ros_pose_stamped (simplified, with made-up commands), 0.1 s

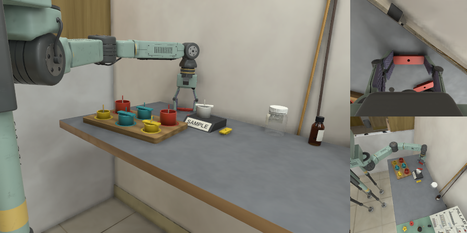R 875 -6 18, 0 0 -100, 46 -89 0, 72. Base. Camera -43 -545 273, 81 52 -27, 55 -83 6
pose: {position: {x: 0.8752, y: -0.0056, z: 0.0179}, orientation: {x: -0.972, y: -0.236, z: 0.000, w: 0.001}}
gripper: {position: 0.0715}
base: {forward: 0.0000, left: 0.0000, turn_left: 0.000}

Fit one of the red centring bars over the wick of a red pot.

pose: {position: {x: 0.8738, y: -0.0059, z: 0.0289}, orientation: {x: -0.972, y: -0.236, z: 0.000, w: 0.001}}
gripper: {position: 0.0660}
base: {forward: -0.0001, left: 0.0001, turn_left: 0.000}
